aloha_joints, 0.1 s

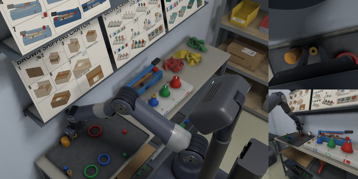R joints -19 64 58 -5 45 18, 663 196 862, 23 2 -97, 7 -100 0, 36. Torso joints 541. Base. Camera -157 665 2114, 45 -54 -71, -77 -64 0
[-0.334, 1.112, 1.018, -0.084, 0.782, 0.322, 0.33, 0.541, 0.000, 0.000, 0.000]

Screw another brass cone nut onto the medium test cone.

[-0.334, 1.114, 1.018, -0.084, 0.781, 0.318, 0.33, 0.541, 0.000, 0.000, 0.000]
